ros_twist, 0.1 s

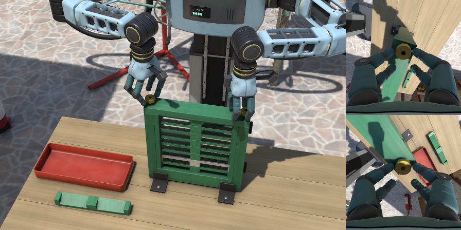R 431 -145 1105, 0 0 -100, 80 -59 0, 33, tips 19 -25 131, 19 25 132, -19 23 131, -19 -24 131. L 449 125 1105, 0 0 -100, 96 27 0, 32, tips 19 24 131, 19 -24 131, -19 -22 131, -19 23 130. Base. Camera 1393 150 1987, -70 -16 -69, -21 98 -2

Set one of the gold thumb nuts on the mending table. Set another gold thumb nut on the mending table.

right_twist: {linear: {x: -0.015, y: 0.035, z: 0.001}, angular: {x: 0.00, y: 0.00, z: -2.07}}
right_gripper: {position: 0.033}
right_thumb: {thumb_x: 0.000, thumb_y: 0.000, thumb_z: 0.000}
right_index: {index_x: 0.000, index_y: 0.000, index_z: 0.000}
right_middle: {middle_x: 0.000, middle_y: 0.000, middle_z: 0.000}
right_ring: {ring_x: 0.000, ring_y: 0.000, ring_z: 0.000}
left_twist: {linear: {x: -0.037, y: 0.012, z: 0.000}, angular: {x: 0.00, y: 0.03, z: -2.15}}
left_gripper: {position: 0.033}
left_thumb: {thumb_x: 0.000, thumb_y: 0.000, thumb_z: 0.000}
left_index: {index_x: 0.000, index_y: 0.000, index_z: 0.000}
left_middle: {middle_x: 0.000, middle_y: 0.000, middle_z: 0.000}
left_ring: {ring_x: 0.000, ring_y: 0.000, ring_z: 0.000}
cmd_vel: {linear: {x: 0.000, y: 0.000}, angular: {z: 0.00}}
